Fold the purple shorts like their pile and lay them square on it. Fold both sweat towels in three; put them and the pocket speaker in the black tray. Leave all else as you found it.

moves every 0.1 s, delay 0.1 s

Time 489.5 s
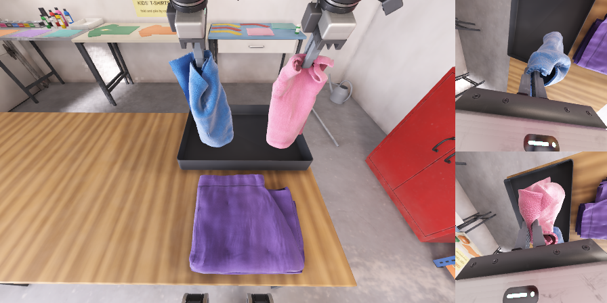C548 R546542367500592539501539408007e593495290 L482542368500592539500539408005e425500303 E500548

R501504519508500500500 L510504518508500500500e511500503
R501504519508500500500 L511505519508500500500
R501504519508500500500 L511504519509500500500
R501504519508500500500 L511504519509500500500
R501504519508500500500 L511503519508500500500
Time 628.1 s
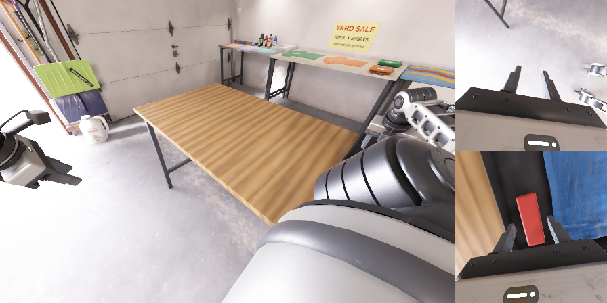C540 R629595370523595522569500428065e604553288 L400580326509590543576522438040e395530231 E452540

R495477496501500499503
R494477496501500499506
R493478495
R493478495501500499503
R493478495
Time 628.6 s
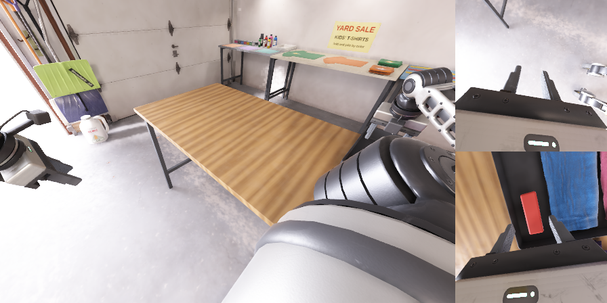C540 R626583368524594523569500428074e605550286 L400580326509590543576522438040e395530230 E452540

R493480495501500499500e501498498
R493481495e500500500
R493483496501500499505e501497498
R493484496e501495499
R493486495500500499500e501496499
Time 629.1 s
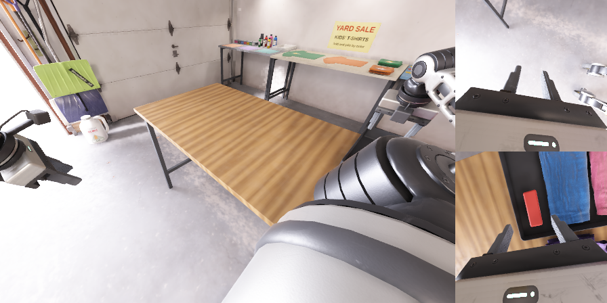C540 R623572365526593525569500428079e605548285 L400580326509590543576522438040e395530231 E452540

R493487496e500499500
R495490497e500499501
R497494499501500500500e500499501
Re501498498
hold
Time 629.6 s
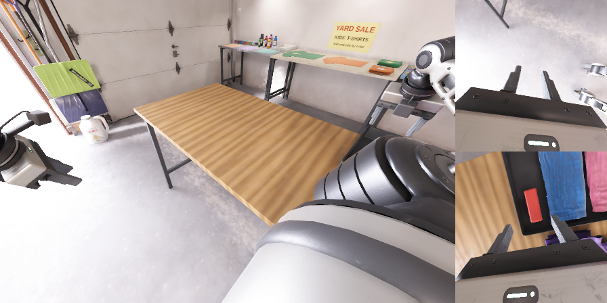C540 R620568364527593526569500428079e606547284 L400580326509590543576522438040e395530231 E452540

hold
R491500501499500500503
R481499503499500501505
R475498504500500502500
R472498504500500502500e501491504
